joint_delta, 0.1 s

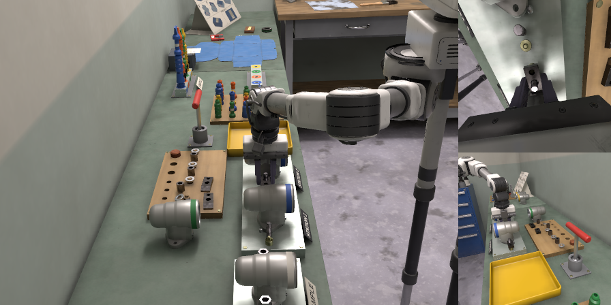R joints -63 105 98 135 85 74 -161, 583 -21 51, 0 0 -100, 100 1 0, 25. Torso joints 624. Base. Camera 600 1145 746, 6 -88 -46, -100 -4 -5

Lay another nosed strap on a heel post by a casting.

R500500500500500500500513 B500500500
